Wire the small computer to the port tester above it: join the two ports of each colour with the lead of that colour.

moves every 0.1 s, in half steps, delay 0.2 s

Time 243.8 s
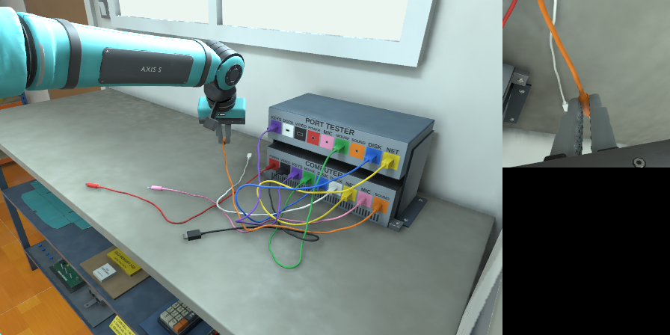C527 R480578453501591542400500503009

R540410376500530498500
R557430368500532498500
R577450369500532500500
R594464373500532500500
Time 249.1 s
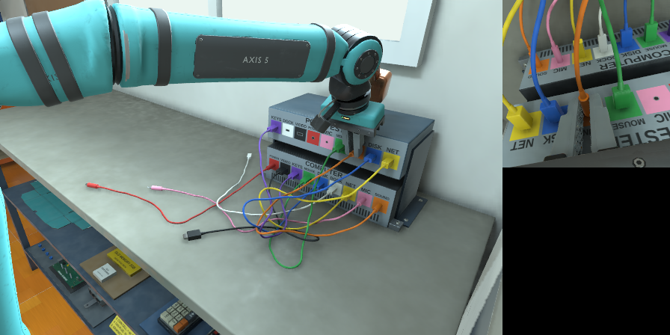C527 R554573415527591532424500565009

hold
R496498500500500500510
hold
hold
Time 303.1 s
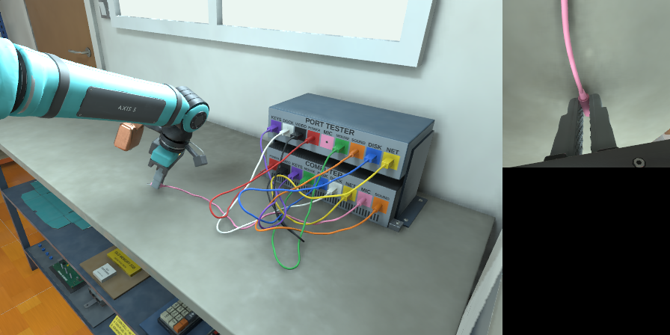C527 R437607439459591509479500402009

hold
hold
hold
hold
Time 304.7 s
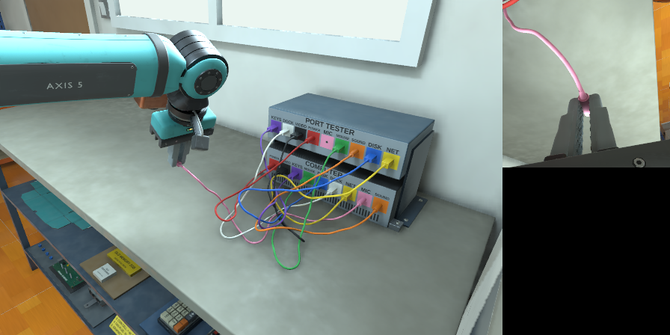C527 R464572402477590536416500446009

R657444455498586498500
R660448482498586498500
R663456514500586498500
R662464542500586498500
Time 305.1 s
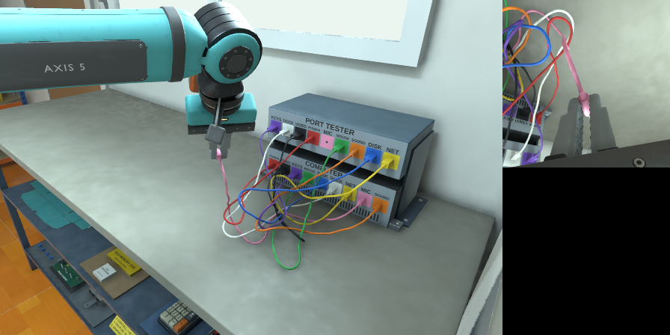C527 R489563394496591542400499491009

R661480566500584498500
R653496582500580498500
R635522594500570496500
R615546595500558496500
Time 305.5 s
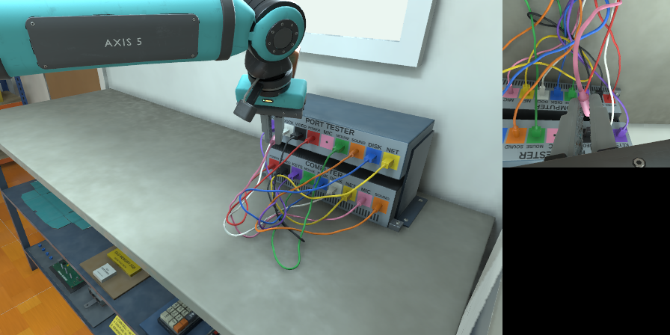C527 R515559402515591539408499538009

R590558590500542496500
R569562577500528498500
R549552561
R535540545500508498500
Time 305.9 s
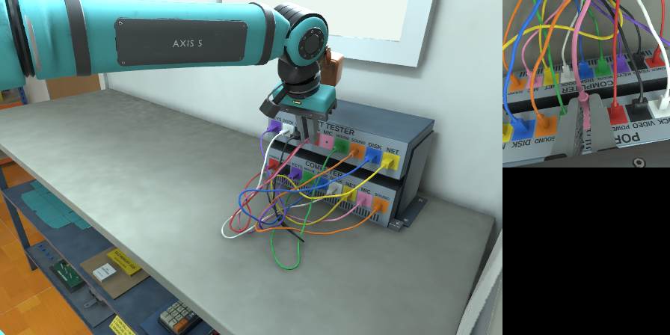C527 R532567417526591533422500562009

R519522527
R508508513
R501502504
hold
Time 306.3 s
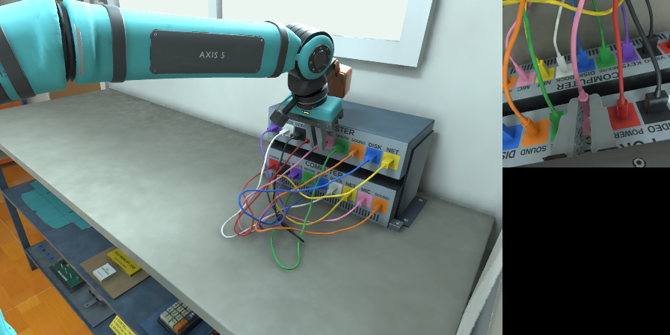C527 R536573423528591532424500565009

hold
hold
R500498502
hold
R503498504
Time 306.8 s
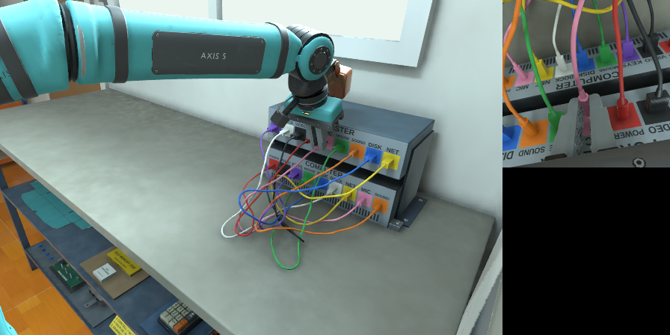C527 R537573423528591532424500565009

R505496507
R509496511
R508498513
R507498511
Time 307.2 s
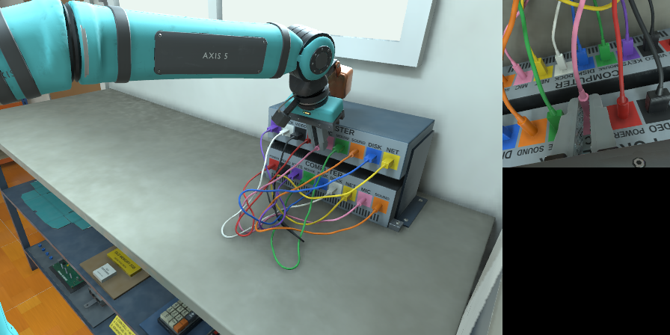C527 R538573424528591532424500565009

hold
hold
R500498502502500500500
hold
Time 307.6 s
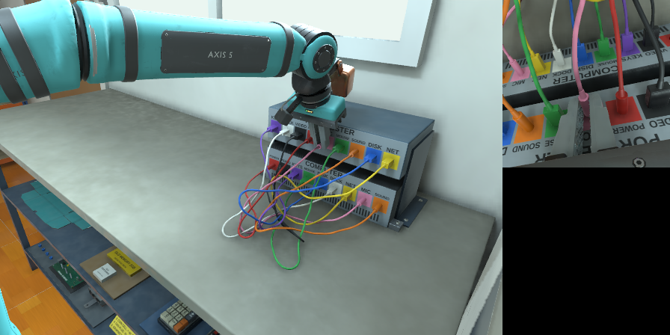C527 R539573425528591531424500565009

hold
hold
R503498504
R509498509
R512498514
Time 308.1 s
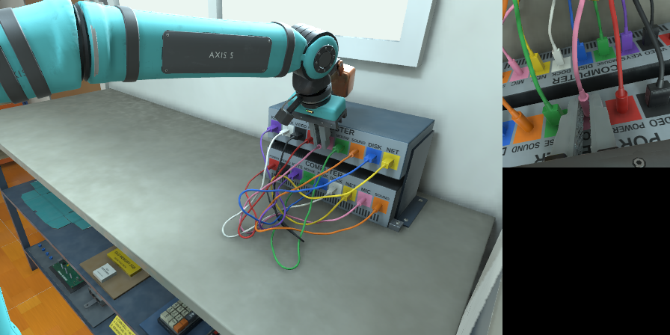C527 R539573425527591532424500565009

R514498516
R512498516
hold
hold
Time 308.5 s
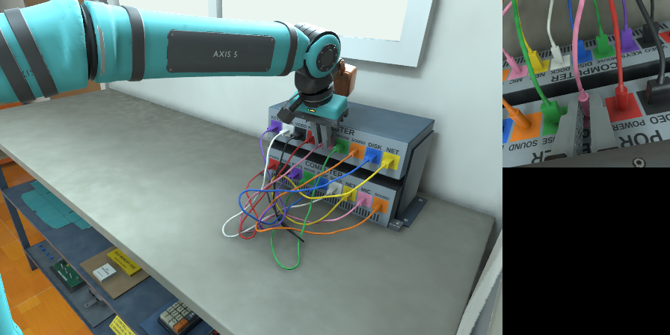C527 R540573427526591531424500565009

R503500504
R500500500
R498500498
R496498498
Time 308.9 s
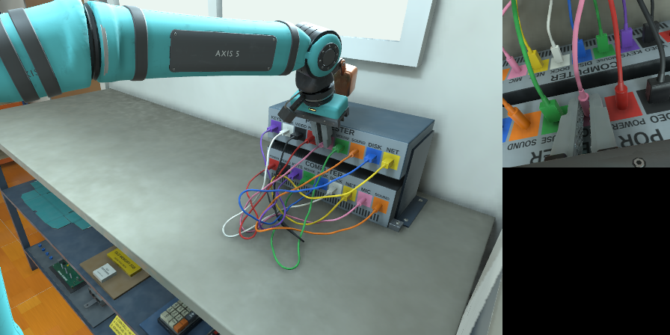C527 R540573427526591531424500565009

hold
hold
R498498498500500500510
hold
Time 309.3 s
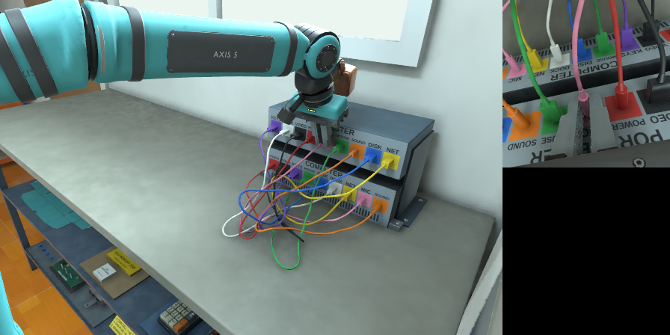C527 R540573427527591532424500565009

hold
hold
R494492497
R489468491
R478436479500498500500
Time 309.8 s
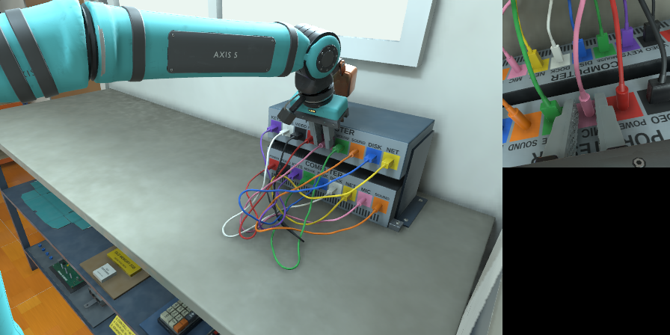C527 R540573427527591532424500565019

R463398459498492500500
R447376441498488502500
R431364423496482503500
R424366414493478505540
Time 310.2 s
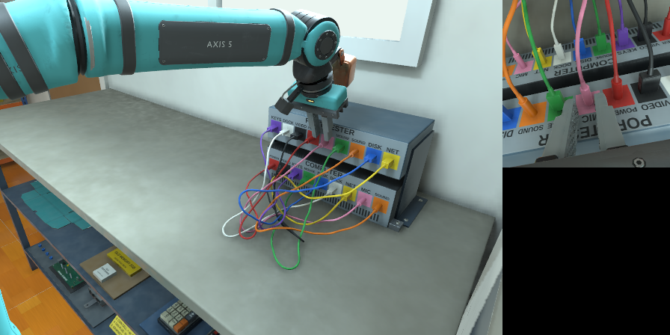C527 R536562422526591532423500563019

R424376416491476505540
R431390423491476505540
R443410437493480505540
R456432450496486503540
